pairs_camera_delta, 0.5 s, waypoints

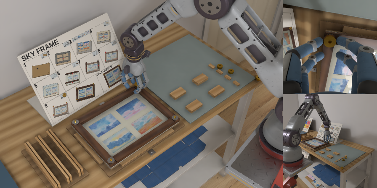R -28 -35 1514, 0 70 72, 77 46 -45, 27, tips 18 -21 146, 18 22 147, -18 21 147, -18 -21 146. Base. Camera 1919, 0 -70 -72

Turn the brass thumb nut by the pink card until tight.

position x=-1 y=-1 z=+1 rotation rx=+0.0 ry=+3.8 rz=+3.9 grip=-13 thumb thumb_x=+0 thumb_y=+5 thumb_z=+0 index index_x=+0 index_y=-5 index_z=+0 middle middle_x=+0 middle_y=-7 middle_z=+0 ring ring_x=+0 ring_y=+7 ring_z=+0 | base forward=+0 left=+0 turn_left=+0.0
